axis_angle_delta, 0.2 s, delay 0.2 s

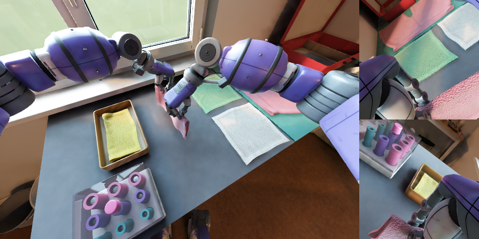R 451 5 134, 0 0 -100, -46 89 0, 1, tips 15 29 124, 24 44 124, 6 46 124, -11 43 55. L 597 56 134, 0 0 -100, -46 89 0, 0, tips 17 -30 123, 25 -45 124, 6 -43 123, -10 -43 56. Base. Head 0 55. Camera 181 0 494, 57 0 -82, 0 -100 0

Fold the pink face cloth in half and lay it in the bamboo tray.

right position: 3.7 2.3 0.1; rotation: -0.04 -0.75 -0.66 0.6; gripper: 0.0; thumb: 0.3 2.8 -1.0; index: -0.5 -1.1 -0.5; middle: -0.1 -1.1 -0.7; ring: 0.0 0.0 0.0
left position: 3.6 2.3 0.0; rotation: 0.09 -0.72 -0.69 0.5; thumb: 0.1 -2.5 -0.9; index: -0.6 1.0 -0.5; middle: -0.1 0.8 -0.6; ring: 0.0 0.0 0.0
head: -0.2 0.0
